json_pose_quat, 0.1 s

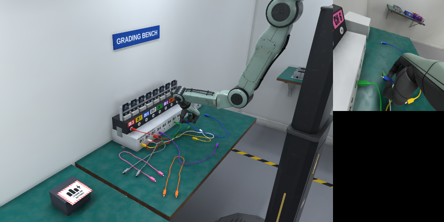R 556 -53 52, 22 7 -97, -36 -92 -15, 1, tips 21 41 128, 25 67 131, 8 54 76, -13 52 67. Base. Camera -301 1133 860, 58 -68 -45, -75 -66 2
{"arm": {"position": [0.556, -0.053, 0.052], "rotation": [0.055, -0.974, 0.193, -0.104], "gripper": 0.001, "thumb": [0.021, 0.041, 0.128], "index": [0.025, 0.067, 0.131], "middle": [0.008, 0.054, 0.076], "ring": [-0.013, 0.052, 0.067]}, "base": [0.000, 0.000, 0.000]}

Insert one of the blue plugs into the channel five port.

{"arm": {"position": [0.562, -0.001, 0.056], "rotation": [0.099, -0.983, 0.123, -0.098], "gripper": 0.000, "thumb": [0.025, 0.054, 0.122], "index": [0.027, 0.054, 0.122], "ring": [-0.013, 0.051, 0.067]}}
